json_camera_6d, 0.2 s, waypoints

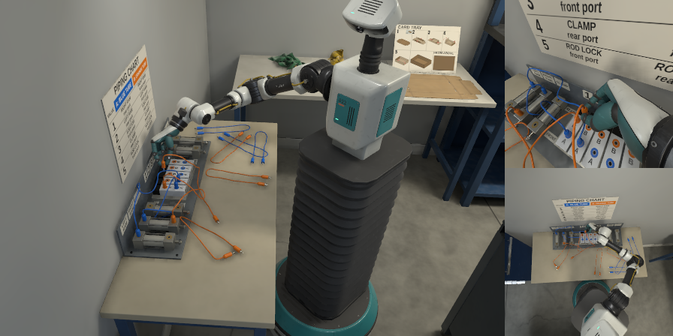R -330 -22 1424, 6 100 2, -99 7 -14, 2, tips 15 34 124, 16 58 126, 7 45 63, -10 43 56, -22 42 50. Base. Camera 1864, 2 -79 -61
{"arm": {"position": [-0.330, -0.022, 1.424], "rotation": [0.139, 0.007, -0.990, -0.988, 0.066, -0.139], "gripper": 0.002, "thumb": [0.015, 0.034, 0.124], "index": [0.016, 0.058, 0.126], "middle": [0.007, 0.045, 0.063], "ring": [-0.010, 0.043, 0.056], "little": [-0.022, 0.042, 0.050]}, "base": [0.000, 0.000, 0.000]}

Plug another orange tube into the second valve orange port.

{"arm": {"position": [-0.330, -0.035, 1.413], "rotation": [0.139, 0.007, -0.990, -0.988, 0.067, -0.138], "gripper": 0.000, "thumb": [0.016, 0.045, 0.121], "index": [0.017, 0.046, 0.121], "middle": [0.007, 0.045, 0.063], "ring": [-0.011, 0.043, 0.055], "little": [-0.022, 0.042, 0.050]}, "base": [0.000, 0.000, 0.000]}
